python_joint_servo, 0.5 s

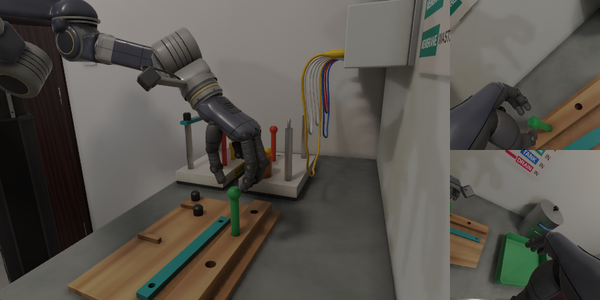R joints -47 78 44 93 -56 -103 -24, 543 -105 339, 0 0 -100, 100 0 0, 96, tips 15 -12 123, 21 106 124, 4 106 125, -13 107 122, -28 104 102. L joints 23 77 -78 54 46 -65 48, 711 194 136, 0 0 -100, -97 -23 0, 34, tips 15 -22 124, 24 -71 125, 6 -71 125, -10 -40 66, -22 -39 60. Torso joints 625. Base. Camera 1027 -134 312, -69 68 -27, 71 71 -4
right.servo_j([-0.827, 1.367, 0.770, 1.621, -0.972, -1.794, -0.424])
right.gripper.move(0.096)
right.move_thumb(0.015, -0.012, 0.123)
right.move_index(0.021, 0.106, 0.124)
right.move_middle(0.004, 0.106, 0.125)
right.move_ring(-0.013, 0.107, 0.122)
right.move_little(-0.028, 0.104, 0.102)
left.servo_j([0.403, 1.341, -1.370, 0.935, 0.794, -1.129, 0.843])
left.gripper.move(0.034)
left.move_thumb(0.015, -0.022, 0.124)
left.move_index(0.024, -0.071, 0.125)
left.move_middle(0.006, -0.071, 0.125)
left.move_ring(-0.010, -0.040, 0.066)
left.move_little(-0.022, -0.039, 0.060)
torso.move(0.625)
base.move(0.000, 0.000, 0.000)

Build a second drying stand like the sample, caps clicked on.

left.servo_j([0.398, 1.307, -1.378, 0.918, 0.769, -1.095, 0.851])
left.gripper.move(0.020)
left.move_thumb(0.015, -0.029, 0.124)
left.move_index(0.024, -0.063, 0.125)
left.move_middle(0.006, -0.061, 0.125)
left.move_little(-0.021, -0.039, 0.060)
